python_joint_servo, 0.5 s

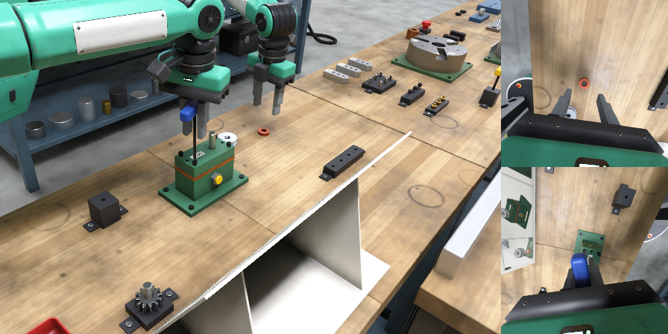R joints 110 2 -98 71 -69 89 -31, 608 96 173, 0 1 -100, -99 -16 0, 17. L joints 117 59 -120 93 103 -83 -74, 604 418 82, 0 0 -100, 97 -24 0, 50. Torso joints 534. Camera 985 -468 580, -34 74 -58, 88 46 7
right.servo_j([1.917, 0.034, -1.706, 1.247, -1.205, 1.561, -0.538])
right.gripper.move(0.017)
left.servo_j([2.043, 1.029, -2.100, 1.629, 1.804, -1.441, -1.288])
left.gripper.move(0.050)
torso.move(0.534)

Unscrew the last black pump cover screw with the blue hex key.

right.servo_j([1.990, 0.019, -1.818, 1.247, -1.099, 1.491, 0.517])
right.gripper.move(0.000)
